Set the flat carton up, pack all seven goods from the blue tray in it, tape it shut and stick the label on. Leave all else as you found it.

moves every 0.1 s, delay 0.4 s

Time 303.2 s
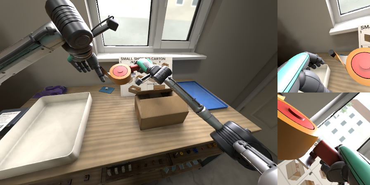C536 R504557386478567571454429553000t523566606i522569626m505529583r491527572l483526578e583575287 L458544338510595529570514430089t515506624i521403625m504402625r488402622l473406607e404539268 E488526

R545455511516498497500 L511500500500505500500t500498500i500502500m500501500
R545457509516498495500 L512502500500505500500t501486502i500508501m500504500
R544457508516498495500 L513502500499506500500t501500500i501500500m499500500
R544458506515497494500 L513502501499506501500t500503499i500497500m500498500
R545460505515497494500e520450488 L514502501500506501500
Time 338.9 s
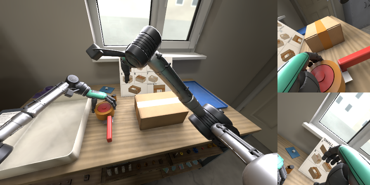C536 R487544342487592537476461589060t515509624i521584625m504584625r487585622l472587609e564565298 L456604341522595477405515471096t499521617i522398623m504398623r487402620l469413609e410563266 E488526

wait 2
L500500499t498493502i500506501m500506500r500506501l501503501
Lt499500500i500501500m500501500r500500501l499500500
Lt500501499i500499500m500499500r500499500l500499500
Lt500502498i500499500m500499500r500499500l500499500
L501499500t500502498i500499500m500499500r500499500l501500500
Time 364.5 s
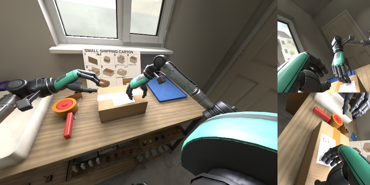C538 R507584345512599508401513489050t514515624i521580626m504579625r487580622l472582609e590565306 L460564332577556531455582463017t515469625i521437625m504438625r487437622l472435609e409573230 E464529

R480504492i501505500 L500500500
R480504492i501507501
R480504492i501508501
R481504492i501509502
R488505495i501510502
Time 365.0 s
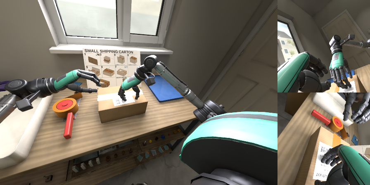C538 R497585342513599509402514489047t514515624i521574624m504579625r487580622l472582609e582569310 L460564332577556531455582463017t515469625i521437625m504438625r487437622l472435609e409573230 E464529

Ri501512502
Ri500514501
R500505499i501515501
R500503499t500498500i501517500m500502500r500501500l500502500 L499498501t500502499i500498500m500497500r500498500l500498500
R499493500t500495500i501522499m500505500r500505500l500505500 L499488501t500507499i500492500m500492500r500492500l500492500
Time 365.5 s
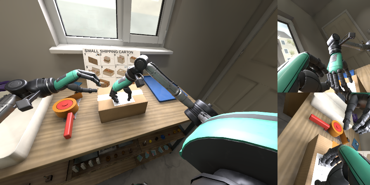C538 R488585338513599509401514489046t515515624i521573625m504579625r487580622l472582609e574571312 L460564332577556531455582463017t515469625i521437625m504438625r487437622l472435609e409573230 E464529

R502481500i501520499 L499478498t500513500i500487500m500487500r500487500l500489500
R513468496i500504500r500503500 L498480489t500517500i500484500m500486500r501488500l500485500
R525462490i499492501 L497488479t500515500i500486500m500486500r500486500l500487500
R531459487i499489501 L497493473
R533459487e523477499 L496493472l500496500
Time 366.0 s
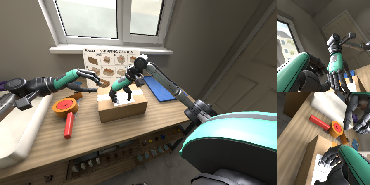C538 R488584338513599508402514489057t514513624i522588625m504581625r487582622l472584609e574571313 L460562332577556531456582463022t515471624i521434625m504434625r487434622l472432609e408572230 E464529

R532459488e528469498 L495494474e487500476
R529463489e530464495 L496494476
R518477493e519475496 L498497485
R507492497
R501499501499500500500
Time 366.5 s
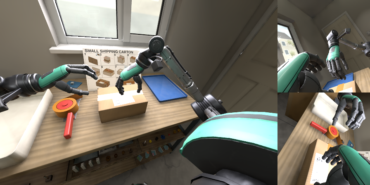C538 R502562333513599509402514489060t514510624i521585625m504584625r487585622l472587609e584558313 L458554320577556531456582463059t515490624i521416625m504416625r487416622l472414610e401573219 E464529

hold
L500499500
hold
L500499499
R500500499 L500499499
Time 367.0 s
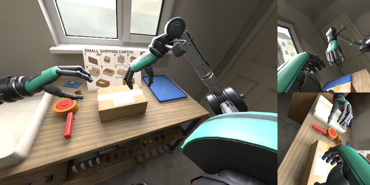C538 R508554330513599509402514489060t514510624i521585625m504584625r487585622l472587609e589552312 L458553315577556531456582463060t515491624i521416625m504416625r487416622l472414610e400572216 E464529

hold
hold
hold
hold
hold
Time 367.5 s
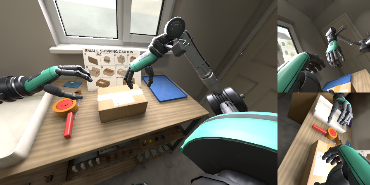C538 R508554330513599509402514489060t514510624i521585625m504584625r487585622l472587609e589552312 L458553315577556531456582463060t515491624i521416625m504416625r487416622l472414610e400572216 E464529

hold
hold
hold
hold
hold
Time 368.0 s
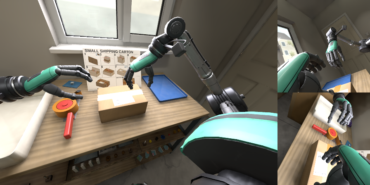C538 R508554330513599509402514489060t514510624i521585625m504584625r487585622l472587609e589552312 L457553315577556531456582463060t515491624i521416625m504416625r487416622l472414610e400572216 E464529

done
